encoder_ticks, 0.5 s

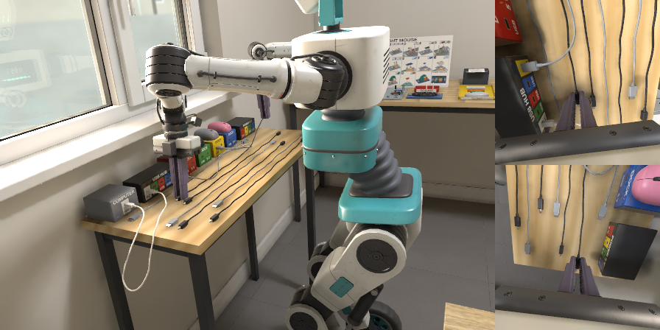R joints 88 70 -84 107 -95 98 -51, 424 -397 83, -1 -12 -99, 100 -5 0, 10. L joints 106 39 -121 103 94 -73 147, 455 223 14, 1 11 -99, -100 7 0, 10. Torso joints 298. Base. Camera -148 1071 471, 39 -85 -36, -92 -38 -9
3049,2848,1087,3262,966,3166,1465,10,3259,2490,670,3225,3123,1220,3716,10,298,0,0,2048

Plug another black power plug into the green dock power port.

3042,2851,1089,3275,956,3150,1343,0,3306,2499,708,3243,3158,1167,3632,0,298,0,0,2048
